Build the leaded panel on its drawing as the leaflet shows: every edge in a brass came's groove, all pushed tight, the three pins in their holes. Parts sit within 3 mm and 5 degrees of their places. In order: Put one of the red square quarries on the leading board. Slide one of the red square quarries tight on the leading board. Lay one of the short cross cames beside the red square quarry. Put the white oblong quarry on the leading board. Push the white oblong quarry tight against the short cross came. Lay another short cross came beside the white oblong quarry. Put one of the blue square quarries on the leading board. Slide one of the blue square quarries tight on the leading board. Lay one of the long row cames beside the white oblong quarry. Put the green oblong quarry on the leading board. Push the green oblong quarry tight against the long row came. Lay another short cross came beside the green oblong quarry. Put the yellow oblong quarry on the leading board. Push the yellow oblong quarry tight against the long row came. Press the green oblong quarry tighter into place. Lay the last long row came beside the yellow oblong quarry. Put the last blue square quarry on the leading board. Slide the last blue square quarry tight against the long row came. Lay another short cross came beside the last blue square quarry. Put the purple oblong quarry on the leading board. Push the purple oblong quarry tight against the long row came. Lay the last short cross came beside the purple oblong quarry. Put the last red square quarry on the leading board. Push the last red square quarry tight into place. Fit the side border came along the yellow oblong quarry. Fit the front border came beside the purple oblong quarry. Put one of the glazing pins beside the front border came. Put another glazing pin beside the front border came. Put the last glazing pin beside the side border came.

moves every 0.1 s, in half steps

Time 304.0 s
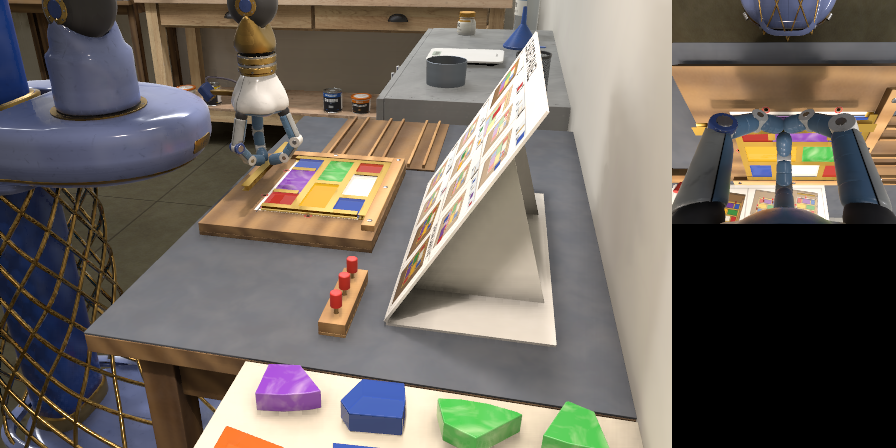C526 R468590498501600499571500571005t500491632i507503632m486508632e431455504

R504522533
R501518510
R500506503
R500500500500500500500
hold
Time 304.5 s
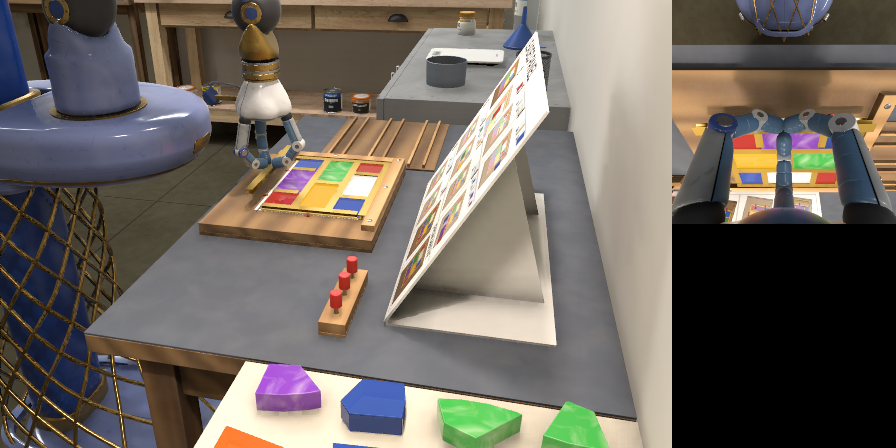C526 R469593501500600500571500571005t500491632i507503632m486508632e435457506

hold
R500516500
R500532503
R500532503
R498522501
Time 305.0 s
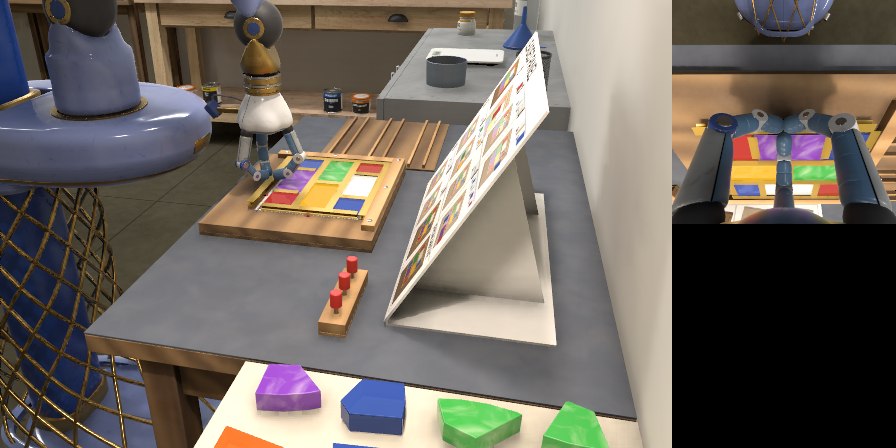C526 R469599501500600500571500571005t500491632i507503632m486508632e440460505

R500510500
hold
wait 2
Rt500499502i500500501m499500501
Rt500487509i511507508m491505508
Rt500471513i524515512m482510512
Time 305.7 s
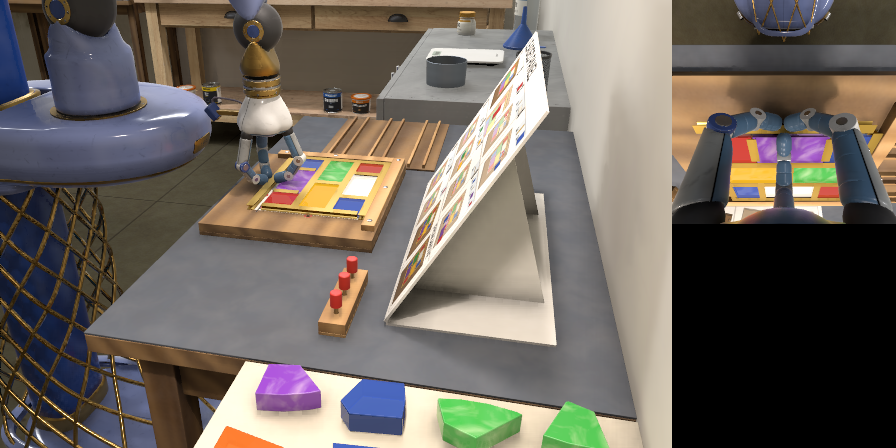C526 R469600501501600500571500571016t500484638i512506637m483510635e441461505

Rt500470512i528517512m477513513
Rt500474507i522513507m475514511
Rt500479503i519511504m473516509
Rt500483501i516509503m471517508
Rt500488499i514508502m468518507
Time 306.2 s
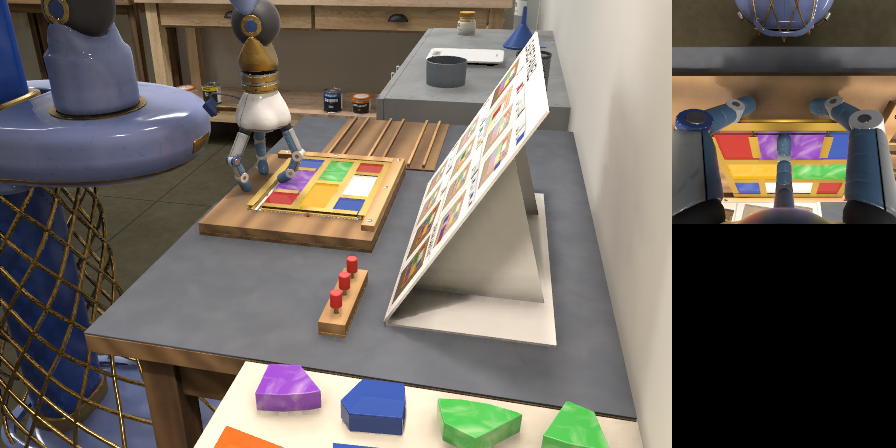C526 R468598501501600500571499571060t500453646i536521645m478513642e439459505

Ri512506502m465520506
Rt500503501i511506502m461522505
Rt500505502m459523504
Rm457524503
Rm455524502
